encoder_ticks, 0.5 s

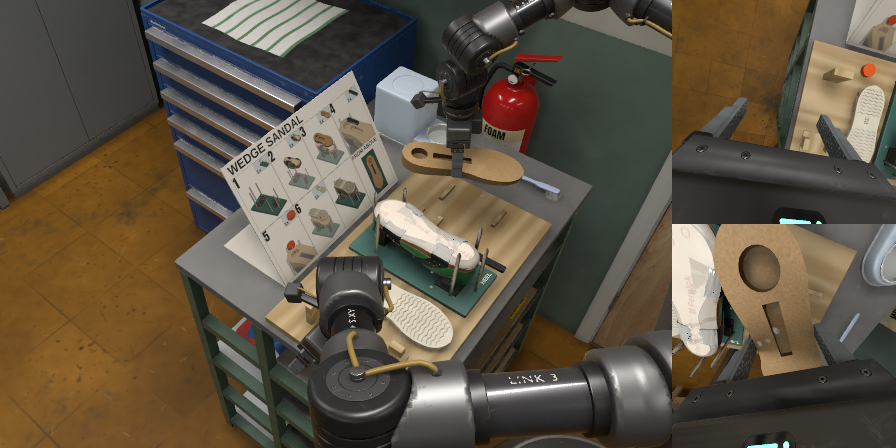R joints 101 22 -124 84 -66 16 -52, 564 -250 204, -9 -5 -99, 39 -92 1, 80. L joints 87 41 -109 103 -56 -25 -38, 579 272 167, 39 -4 -92, -11 -99 0, 98. Torso joints 876. Base. Camera 251 726 1096, 36 -56 -74, -85 -53 0
3193,2300,633,3006,1299,2226,1457,80,3039,2509,807,3224,1413,1758,1611,98,876,0,0,2048

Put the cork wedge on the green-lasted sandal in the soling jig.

3203,2234,622,3048,1314,2188,1082,70,3038,2509,807,3223,1414,1757,1610,98,877,0,0,2048
